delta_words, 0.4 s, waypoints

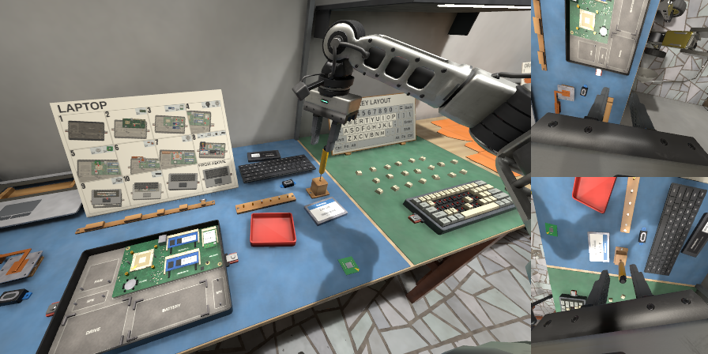R 142 238 431, 0 100 0, -63 0 77, 36. L -350 227 67, 0 100 0, 30 0 -95, 37. Base. Head -17 39. Camera 423, 0 63 78, 100 0 0

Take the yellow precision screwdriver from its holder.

R right 23 up 6 away 15 tipaway 0 L right 0 B500500500
